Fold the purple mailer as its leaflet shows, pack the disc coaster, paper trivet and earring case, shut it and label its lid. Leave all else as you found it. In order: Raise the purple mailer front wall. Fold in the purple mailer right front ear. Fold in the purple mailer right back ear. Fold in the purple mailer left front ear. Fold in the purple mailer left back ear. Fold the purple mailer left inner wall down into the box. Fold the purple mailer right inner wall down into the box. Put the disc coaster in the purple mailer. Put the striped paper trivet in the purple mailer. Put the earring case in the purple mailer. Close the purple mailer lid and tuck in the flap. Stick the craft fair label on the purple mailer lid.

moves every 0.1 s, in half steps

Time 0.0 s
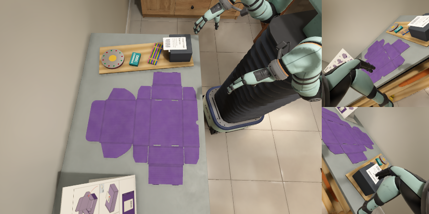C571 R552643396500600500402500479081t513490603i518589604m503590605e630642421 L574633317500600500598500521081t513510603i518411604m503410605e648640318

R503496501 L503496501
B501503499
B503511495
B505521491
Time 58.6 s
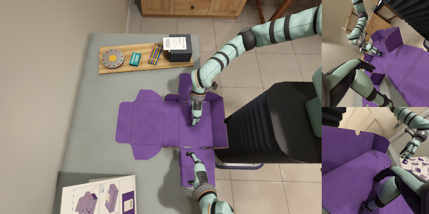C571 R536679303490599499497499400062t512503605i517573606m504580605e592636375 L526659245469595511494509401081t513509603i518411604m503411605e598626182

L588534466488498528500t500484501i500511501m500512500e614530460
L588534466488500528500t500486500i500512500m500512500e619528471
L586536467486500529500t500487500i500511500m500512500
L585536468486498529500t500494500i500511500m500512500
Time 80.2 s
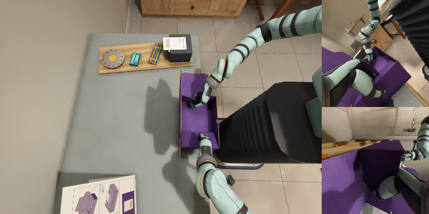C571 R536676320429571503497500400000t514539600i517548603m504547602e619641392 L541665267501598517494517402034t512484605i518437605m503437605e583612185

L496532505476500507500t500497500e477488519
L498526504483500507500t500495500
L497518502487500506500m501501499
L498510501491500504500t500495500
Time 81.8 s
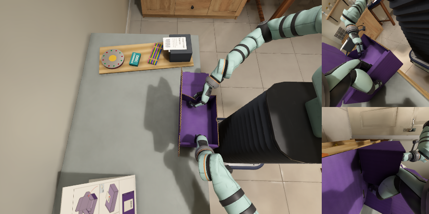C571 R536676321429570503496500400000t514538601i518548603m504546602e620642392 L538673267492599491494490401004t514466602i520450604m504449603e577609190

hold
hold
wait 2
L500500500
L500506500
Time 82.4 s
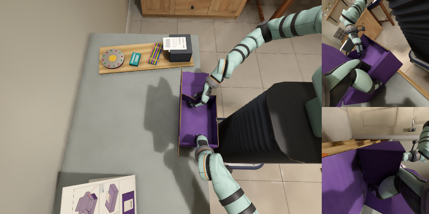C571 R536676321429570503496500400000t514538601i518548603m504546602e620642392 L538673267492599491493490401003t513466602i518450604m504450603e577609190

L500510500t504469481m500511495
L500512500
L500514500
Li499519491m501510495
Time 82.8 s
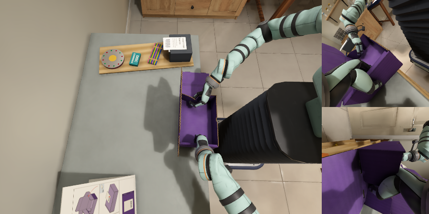C571 R536676321429570503496500400000t514538601i518548603m504546602e619641392 L538674267492599491493491401003t513466602i517451603m503450603e577610190

L500516500t505468479i499520490m501509496
hold
hold
L502514499497500499500
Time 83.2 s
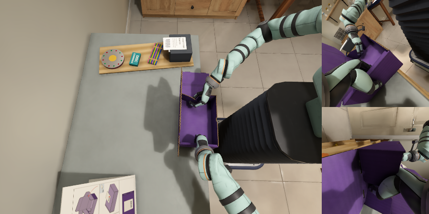C571 R536676321429570503496500400000t514538601i518548603m504546602e619641392 L538674268492599491494491401003t513467602i518451603m504451603e577610190

hold
Rt500523486i498478487
hold
L502516499
L502520499
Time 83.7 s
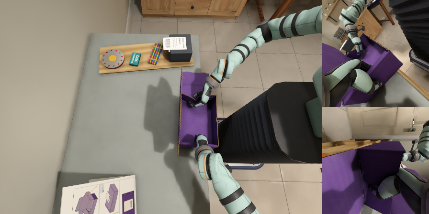C571 R536676321429570503496500400000t514538601i518548603m504546602e619642392 L538674268492599491494490401003t513467602i518451603m504451603e577610191

hold
L501520497
L501522497
hold
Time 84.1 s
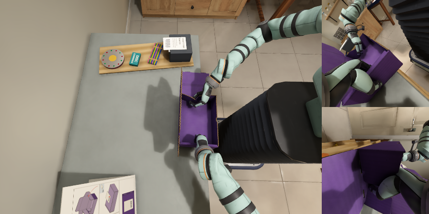C571 R536676321429570503496500400000t514538601i518548603m504546602e619641392 L538674268492599491494490401003t513467602i518452603m504451602e577610191

hold
hold
hold
hold
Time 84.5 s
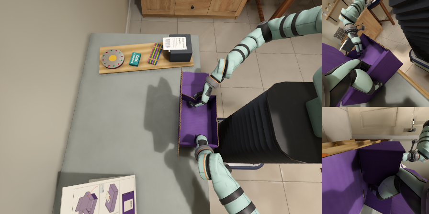C571 R536676321429570503496500400000t514538601i518548603m504546602e619641392 L538674268492599491494490401003t513467602i518452603m504451602e577610191

L501522497
L501524497
L501524497
L501524497
L501524497
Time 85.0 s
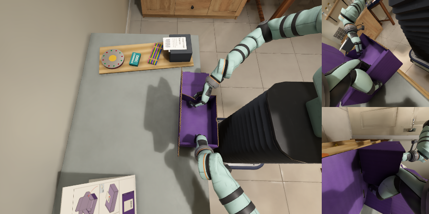C571 R536676321429570503496500400000t514538601i518548603m504546602e619641392 L538675268492599491494490401003t513467603i518452603m505451602e577610191

L501526497
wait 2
L502524496
Rt499522487m500494497
L501524497
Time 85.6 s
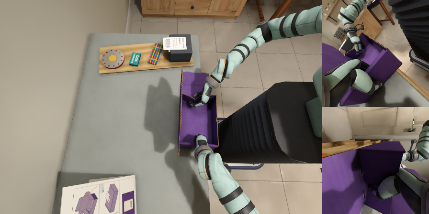C571 R536676321429570503496500400000t514538601i518548603m503546602e619641392 L538676268492599491494490401003t513468603i518452602m505452602e577611191

hold
hold
R497498499500500500500
hold
R500500500
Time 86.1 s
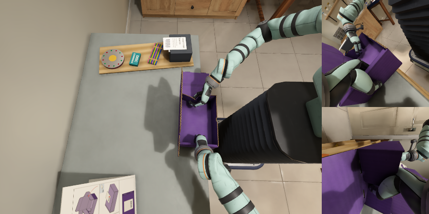C571 R536676321430571503496500400000t514538601i518548603m503546602e619641392 L538676268492599491494490401003t513468603i518452602m505452602e577611191

hold
R497498499500500500500
hold
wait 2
R499500498t499521488 Lt505467481i499517492m500507498
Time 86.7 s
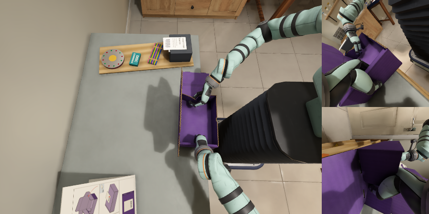C571 R536676321429571503496500400000t514538601i518548603m503546602e619641392 L538676268492599491494490401003t513468603i518452602m505452602e577611191

R501500497499498503500t499511495i499489495m501497498 L501520497t502483493i499508497m500503499
R501502497501498504500t500499500i500501500m500501500 L501518497t500501500i501500500m500501500
R502502499 L501514497i501499500m500499500
Rt500498500i501501500m499501500 L499506498500500500500t500501500i501499500m500498500
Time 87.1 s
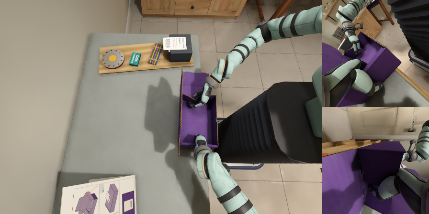C571 R536677321429570503496500400000t515537601i517550604m503548603e619642392 L538678268492599490493490401007t513470603i518451603m505450602e577612191

R503500501t500498500i500501500m500502500 L501498497t500501500i500498500m500498500
Rt499497500i500502500m500503500 L502494499t500503500i500497500m500497500
Rt499486502i500510500m500509501 L503492501t500509500i500492501m500492501
R506496501t498487503i500506501m500504502 L503486501501500502500t500507501i500492502m499493502
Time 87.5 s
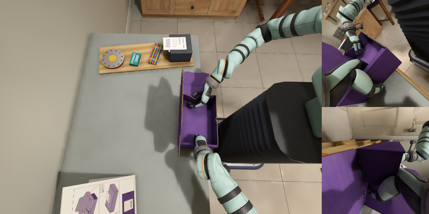C571 R536676321429570503496500400013t514529602i518556604m503553603e619642392 L538676268492599490494490401018t512475603i518445604m505444603e577611191

R515482507499504503500t498481502i500510501m500509502 L501460502t500511501i500488502m499489502
R527466511499508503500t499484502i500505501 L502430503t500506501i500493501m499494502
R539452507t500493501i500502501m501506501 L503420508502500499500t500509501i500490501m500491501
R544442504501504497500t501500500i500501500m501503500 L500426522504500495500t500512500i500488500m500488500
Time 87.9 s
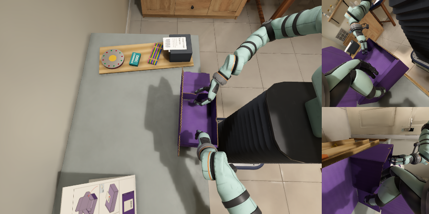C571 R543668322428570505493500400035t512513605i518562606m503561605e625642393 L538662269492599492494491401038t512485605i518433606m504434605e575604189

R535434505503504483500t500503500m500502500 L495446549508502490500t500514500i500487500m500487500
R527434508507502471500t500502500m500502500 L491472572512502486500i500492500m500492500
R533452523507502468500e462464529 L492510569512502489500i500498500
R547472540505502472500e494462541 L498546553507502495500
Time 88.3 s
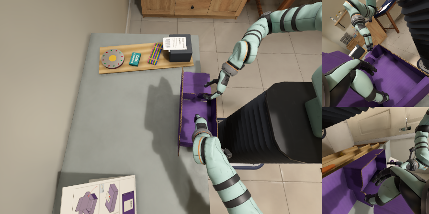C571 R551657326443582510491506401034t513516605i518563605m503563605e620636399 L536660283500600499492499400060t512496604i518423605m504424605e570605198

R560488555502500479500e532458553 L505570538
R571500563501500484500 L507582527
R566516566501500494500 L506574515
R554530567502500503500 L503558505
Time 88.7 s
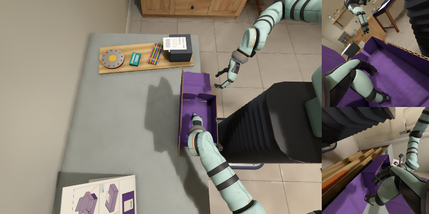C571 R565659340449586510491507401034t513516605i518563605m504563605e633627410 L537677289500600499491500400060t512497604i518424605m504424605e571615206

R542546568507498514500 L502540499
R532558570510496525500e610482504 L501526497
R527564571512498531500e606484495 L501520494
R524562566511498529500e581478495 Lm499499501
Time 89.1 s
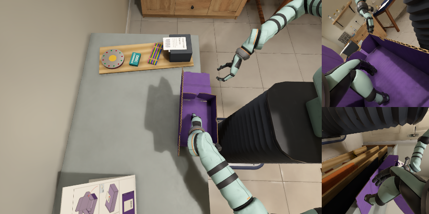C571 R572672356434574515492512401034t513516605i518563605m504563605e656621413 L537679289499600500492500400060t512497604i518424605m504425605e572618208

R513538540507498517500e544486496 Lt501500500
Re515498497
R497500499501500502500
hold
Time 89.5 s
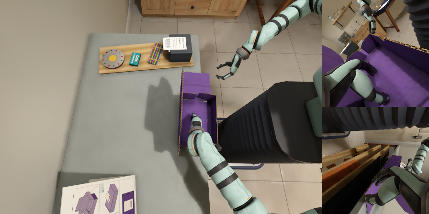C571 R573675359430570515492514401034t513516605i518563605m504563605e662619413 L537679289500600501491501400060t512497604i518424605m504425605e572618208

Lt501499501i499500500m499498501
hold
Lm499498502
R496498498 Lt502499501
R495498496
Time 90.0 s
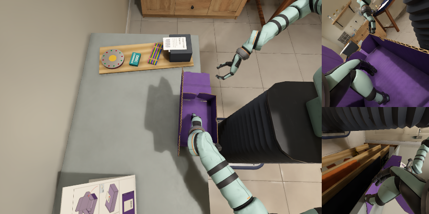C571 R573675359430570516492514401034t513516605i518563605m504563605e662619412 L537679289499600500491500400060t512497605i517425605m504425605e572618208

R495498496
Lt502499500m499497502
Lt501498500i500503500m499500501
Lt501493500i500506500m500502500
R494508499 Lt501487500i500509500m500504500
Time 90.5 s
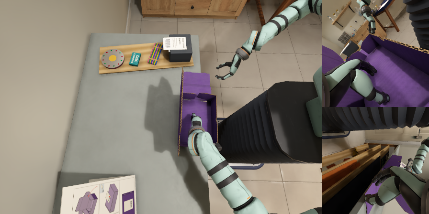C571 R573675359430570516492514401034t513516605i518563605m504563605e662619412 L537679289499600500491500400059t512498605i517425605m504426605e572618208

R488526496500502500500 Lt501489500i500507500m500503500
R485536493 Lt501492500i500505500m500502500
R485540493 Lt501494500i500503500m500501500
R481530496 Lt501496501i500502501m500500501
